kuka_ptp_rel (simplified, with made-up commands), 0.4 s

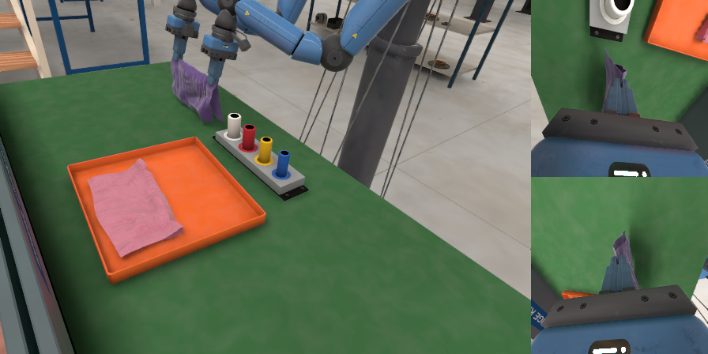R joints 14 14 103 5 -104 -113, 540 -306 162, 23 4 -97, -95 -19 -23, 2. L joints -40 22 91 -11 -104 -42, 495 -86 162, 23 4 -97, 95 19 24, 2. Torso joints 747. Base. Camera 847 871 569, -42 -69 -60, -89 45 10

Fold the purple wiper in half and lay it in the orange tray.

R: PTP_REL {A1 -10.22, A2 2.39, A3 -0.16, A4 -1.68, A5 2.62, A6 10.68}
R: GRIP(0.0)
L: PTP_REL {A1 9.16, A2 -2.80, A3 7.47, A4 -0.81, A5 0.25, A6 -10.37}
L: GRIP(0.0)
